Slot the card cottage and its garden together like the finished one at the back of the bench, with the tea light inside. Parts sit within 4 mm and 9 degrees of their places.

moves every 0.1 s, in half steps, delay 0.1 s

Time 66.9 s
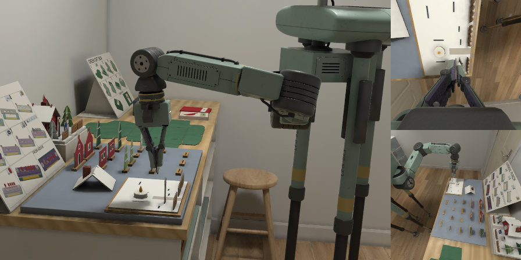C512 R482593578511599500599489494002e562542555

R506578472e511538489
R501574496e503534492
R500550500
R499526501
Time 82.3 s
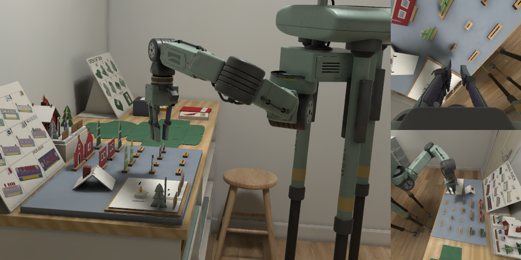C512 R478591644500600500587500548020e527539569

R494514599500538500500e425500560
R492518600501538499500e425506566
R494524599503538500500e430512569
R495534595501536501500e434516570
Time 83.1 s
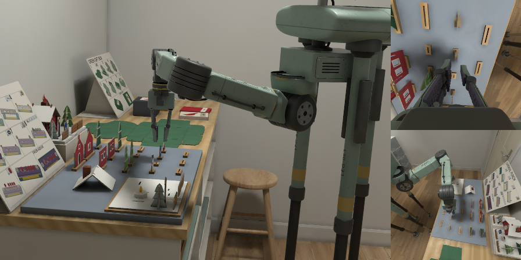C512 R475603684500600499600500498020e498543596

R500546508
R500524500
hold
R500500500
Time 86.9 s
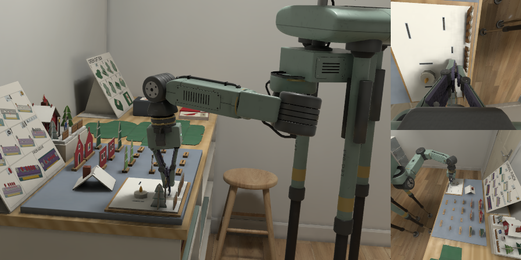C512 R488610593512599500599488494002e561554553

R501514501500502500500
R497512500
R494504500
R492504500
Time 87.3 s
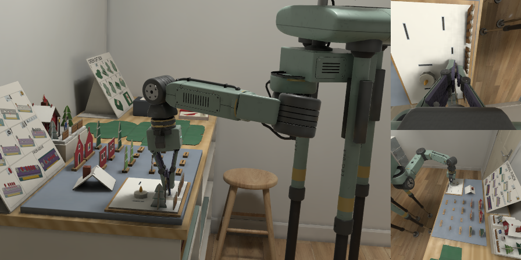C512 R488611594512599499599488493002e561555552

R492504500500500503500
R497504500501500510500
R501504501503500520500
R503506500503500520500
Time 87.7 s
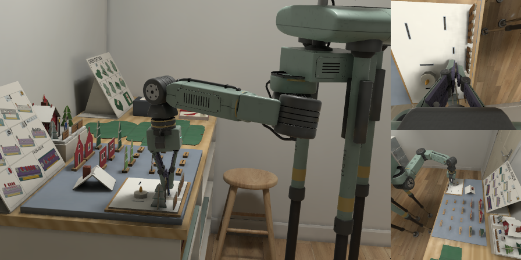C512 R488612594508600500599492493002e561555552

R503508500501500513500
R503508500500500508500
R503508500
hold
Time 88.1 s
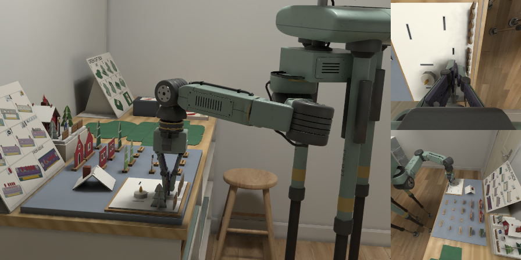C512 R489613594499600500600501493002e568558551

hold
R500502500500500497510
R500502500501500499508
R500502500500500500500
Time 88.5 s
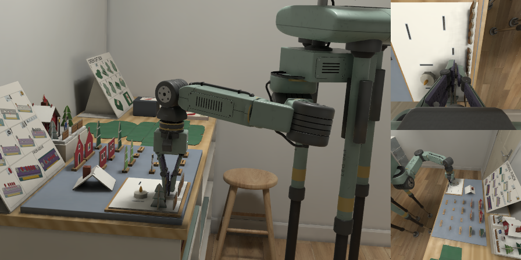C512 R489613594500600500600500493007e569559551

hold
hold
hold
hold
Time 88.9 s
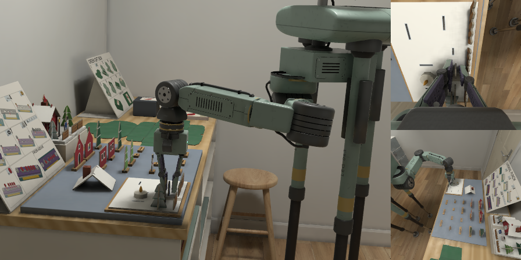C512 R489613594500600500600500493014e569559551

hold
hold
R500484500500500500506e501484501
R499464501
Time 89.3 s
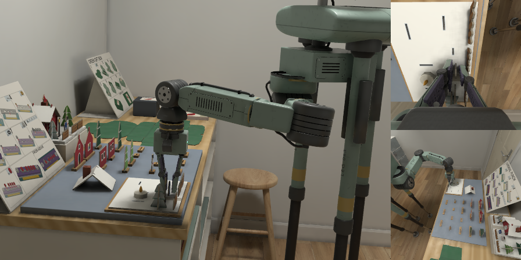C512 R489613594500600500600500493014e569559551

R496438510
R493424524
R484430552e457454511
R477446576e438454516
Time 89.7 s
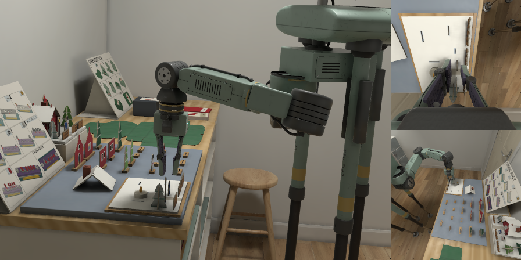C512 R488600597499600500600501493020e567553552

R471466593e422460521
R469480600e415468525
R469492600e413474529
R469498603e411478535
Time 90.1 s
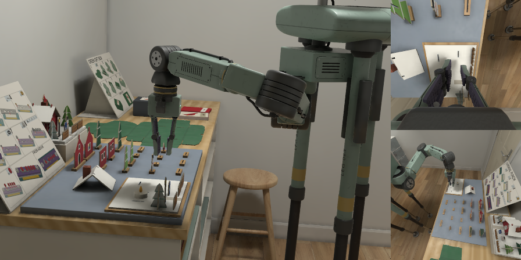C512 R482593616500600500600500493020e551544557

R469504603e411482540
R469512600e412486545
R471526593e419492546
R474542585
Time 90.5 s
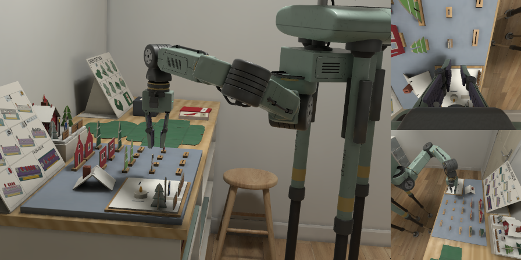C512 R475595638500600500600500493020e532540565

R484564552
R494578517
R500570500e493534493
R501546499e499518496
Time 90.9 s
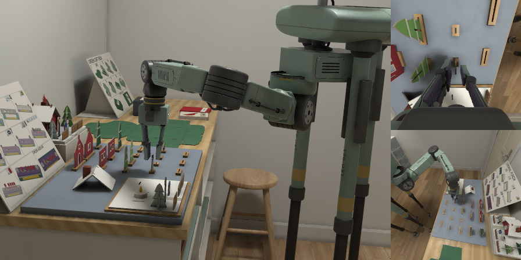C512 R472609647500600500600500493020e521544571

R500524500e499508499
hold
hold
R500500500500498500500
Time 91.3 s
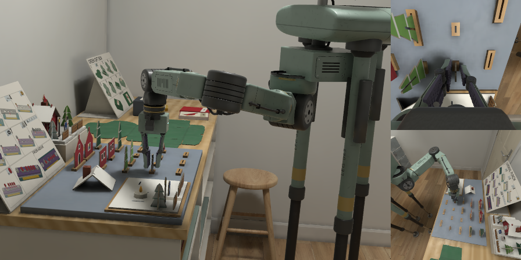C512 R472613647500600500600500493020e520546570

hold
hold
R501500499500500500480
hold
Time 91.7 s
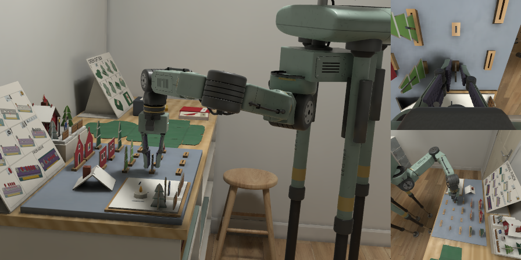C512 R472613647500600500600500494020e520546570

R500500500
hold
hold
hold
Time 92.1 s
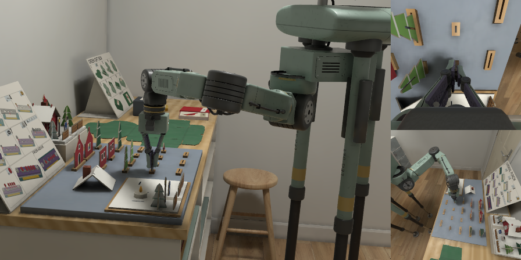C512 R472613647500600500600500494003e520546570

R500496500
R501482499
R503466492
R513462459500500497500
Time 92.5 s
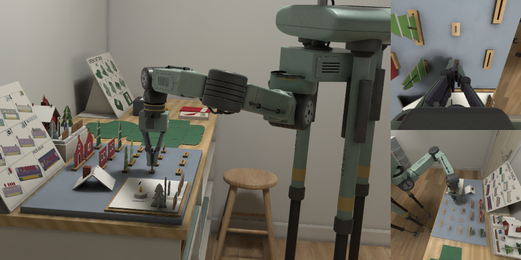C512 R473611647500600500600500494003e521546570

R525468425499500493500e563490464
R533478403500500492500e581496457
R535486396499500490500e585506455
R536494394499500490500e585508461
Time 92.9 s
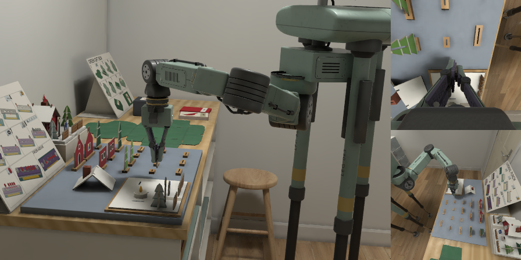C512 R478604631504600500600496494003e533544564

R536500394499500490500e582512467
R535504396499500490500e579512472
R530510408500502492500e565514481
R522524439
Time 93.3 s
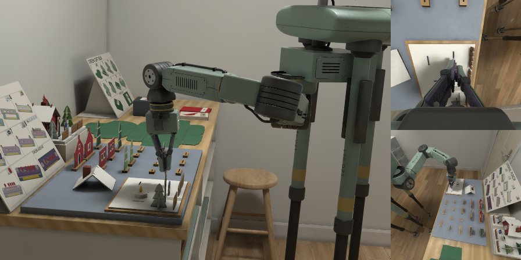C512 R485604609510599500599490494003e550547556

R509532475497500497500
R501524496
hold
hold
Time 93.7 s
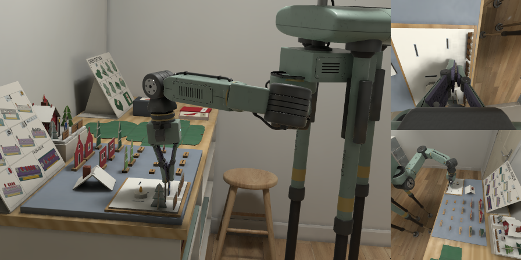C512 R487609603512599499599488493003e556550554

hold
R499508499501500501500
R499514499
R497512500501500501500
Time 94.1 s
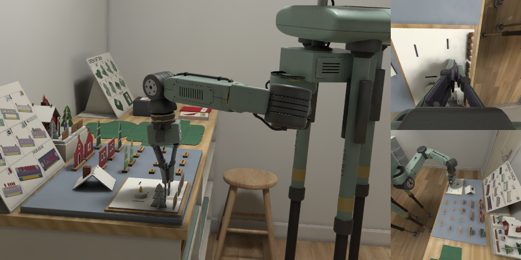C512 R487610603512599500599488493003e556550554

R494504500
R492506500
R490506501500500503500
R496506501500500511500
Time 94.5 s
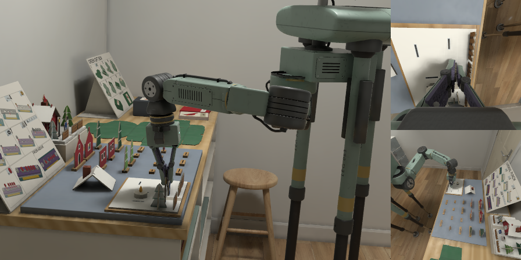C512 R486611603512599500599488493003e555551554

R500504500501500521500
R503506500503500520500
R503508500503500514500
R501508499e520502497
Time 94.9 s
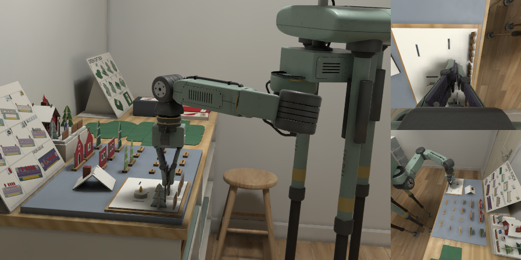C512 R487612603501600501600499493003e561553553

R500506500
hold
hold
R500502500501500501510
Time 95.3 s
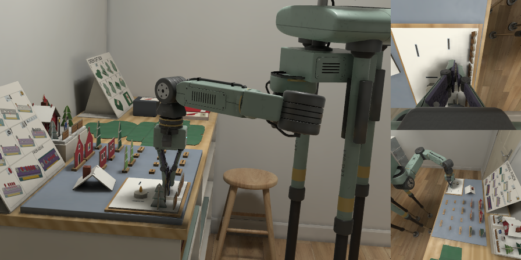C512 R488613603500600501600500493003e563553553

R500502500501500501508
hold
hold
hold
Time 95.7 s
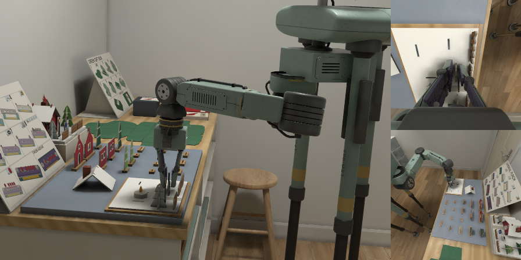C512 R488613603499600501600501493014e564554552

hold
hold
hold
hold
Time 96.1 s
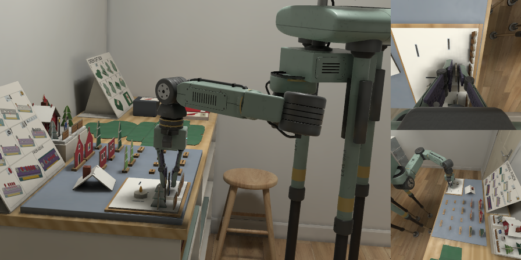C512 R488613603499600501600501493014e564554552

hold
hold
hold
R500484500500500500506
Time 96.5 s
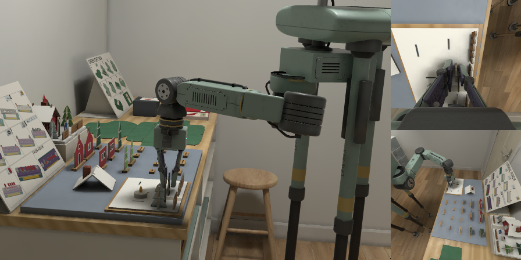C512 R488613603499600501600501493014e564554552

R500464500
R499436501
R493420507e490456510
R469430528
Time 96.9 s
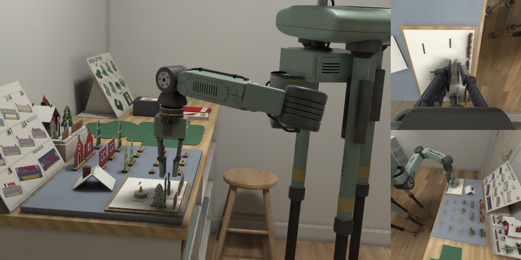C512 R487603603499600501600501493020e564551553

R442452552499500499500
R424476569e395472530
R420486573e394476537
R420492573e399480543
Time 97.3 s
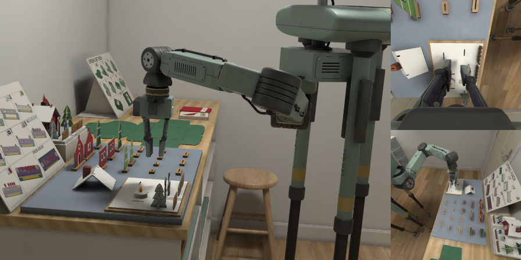C512 R475594614500600501600500493020e549543557

R422492571
R420492573
R420492573e409492559
R419492571e415490564
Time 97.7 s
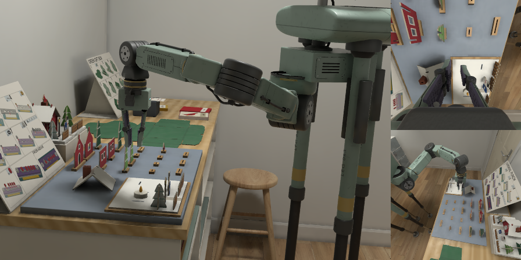C512 R458592630500600501600500493020e528540568

R420492570e420494567
R417494573e420500573
R420502570499500501500e427506574
R436530557e442518560
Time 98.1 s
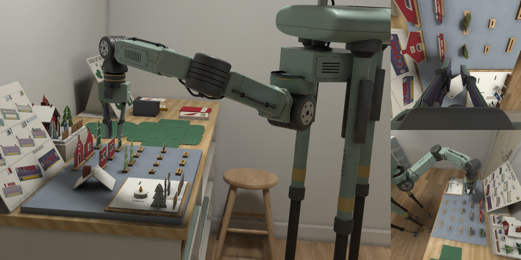C512 R442590645500600501600500493020e510538582

R456562541e460532536
R476586518e479540510
R491590506e489544494
R501574499e497534489
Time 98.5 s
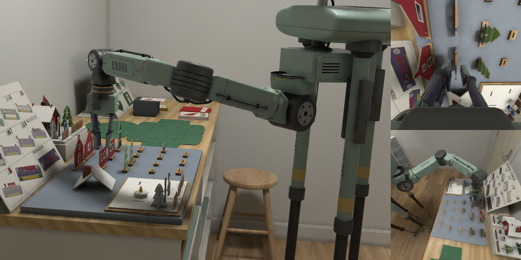C512 R434604652500600500600500493020e501544592

R501550499
R500524497
hold
hold
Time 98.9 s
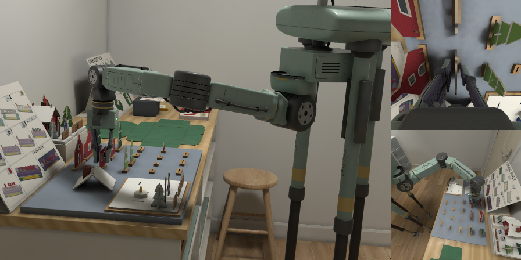C512 R434613652500600500600500493020e500549590

hold
R500500500500500500480
hold
hold
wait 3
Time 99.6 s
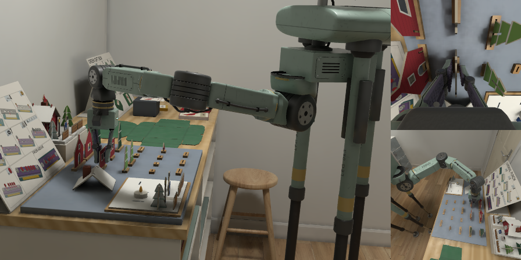C512 R434612652500600500600500493012e500549590

hold
hold
R500496500
R500482500
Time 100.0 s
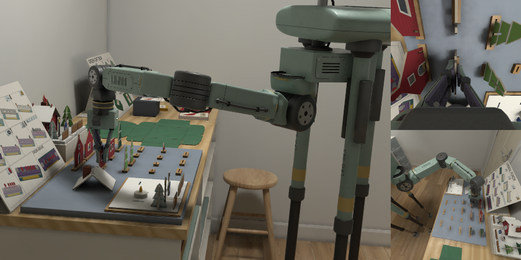C512 R434612652500600500600500493003e500549590

R501464496500498500500
R513458476501484499500
R523460452500470497500e533474468
R530470437500464497500e541474459
